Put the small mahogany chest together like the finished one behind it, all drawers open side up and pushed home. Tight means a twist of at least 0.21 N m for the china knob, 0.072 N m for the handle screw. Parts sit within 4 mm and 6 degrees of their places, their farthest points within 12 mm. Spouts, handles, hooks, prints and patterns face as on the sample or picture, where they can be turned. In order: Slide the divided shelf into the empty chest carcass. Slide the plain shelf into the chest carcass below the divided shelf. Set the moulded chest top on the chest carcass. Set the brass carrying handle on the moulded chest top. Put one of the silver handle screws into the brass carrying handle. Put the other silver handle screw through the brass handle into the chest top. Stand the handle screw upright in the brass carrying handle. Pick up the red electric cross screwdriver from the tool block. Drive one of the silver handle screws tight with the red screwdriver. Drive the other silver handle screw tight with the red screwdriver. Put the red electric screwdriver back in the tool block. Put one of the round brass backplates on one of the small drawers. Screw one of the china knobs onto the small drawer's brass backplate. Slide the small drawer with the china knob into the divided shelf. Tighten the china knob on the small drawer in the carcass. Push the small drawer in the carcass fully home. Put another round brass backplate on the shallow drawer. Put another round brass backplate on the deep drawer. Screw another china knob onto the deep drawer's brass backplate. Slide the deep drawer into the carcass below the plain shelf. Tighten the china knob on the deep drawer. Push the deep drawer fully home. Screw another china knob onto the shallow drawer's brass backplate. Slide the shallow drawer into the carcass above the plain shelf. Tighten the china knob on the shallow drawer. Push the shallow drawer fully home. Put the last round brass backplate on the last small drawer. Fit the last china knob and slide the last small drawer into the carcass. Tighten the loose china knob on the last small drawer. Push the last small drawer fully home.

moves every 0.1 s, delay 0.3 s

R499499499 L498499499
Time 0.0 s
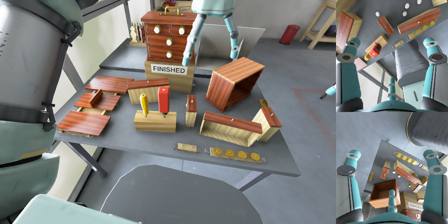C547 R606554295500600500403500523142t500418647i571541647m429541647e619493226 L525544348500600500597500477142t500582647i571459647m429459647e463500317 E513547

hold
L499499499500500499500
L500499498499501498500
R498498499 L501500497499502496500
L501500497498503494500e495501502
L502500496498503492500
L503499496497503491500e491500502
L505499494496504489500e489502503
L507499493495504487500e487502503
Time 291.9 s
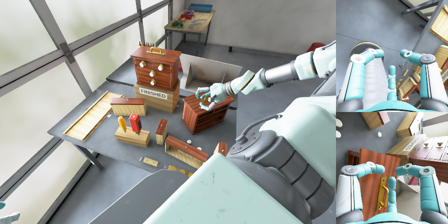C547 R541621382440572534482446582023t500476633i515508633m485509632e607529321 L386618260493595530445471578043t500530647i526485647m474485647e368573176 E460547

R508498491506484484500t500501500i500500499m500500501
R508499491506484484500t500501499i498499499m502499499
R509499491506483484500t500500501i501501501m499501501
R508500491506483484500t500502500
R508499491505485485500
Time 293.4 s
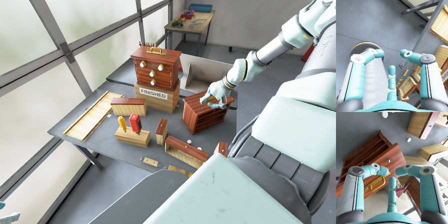C547 R548621376465591524426458552018t500483632i514508632m486509633e589509328 L386618259493595530445471578043t500530647i526485647m474485647e368573176 E460547

Rt500522485i497498503m502498503
Rt500522484i500500504m500500504
Rt500521483i501499504m499499504
Rt500521483i502498505m498498505
Rt500521481i503497504m497498504
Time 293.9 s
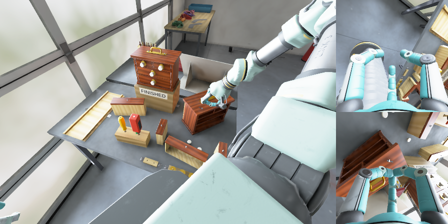C547 R548621376465591524426458552000t500498634i507507636m492507636e589509328 L386618259493595530445471578043t500530647i526485647m474485647e368573176 E460547

Rt500521481i503496504m497498504
Rt500510487i504500504m496501504
Rt500505493i504502504
Rt500502495
Rt500500496
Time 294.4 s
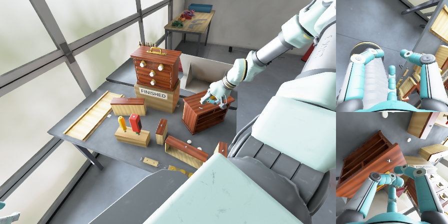C547 R548621376465591524426458552017t500522616i511507643m487507644e589509328 L386618259493595530445471578043t500530647i526485647m474485647e368573176 E460547

Rt500500496
R501503499501502500500t500498502
R500511499501504500500t500498501
R500519498501506500500
R499523498500507499500
R499522498500506499500t500500499
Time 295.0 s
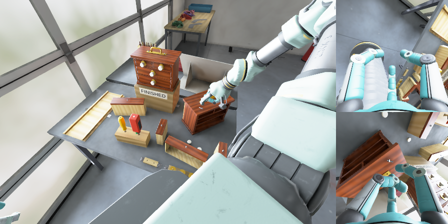C547 R548622376465590525427457553023t500524610i515509646m485508646e588510329 L386618260493595530445471578043t500530647i526485647m474485647e368573176 E460547

R500517499t500500498
R500512499t500501498
R501509499t500501498
R500506498t500501498
hold
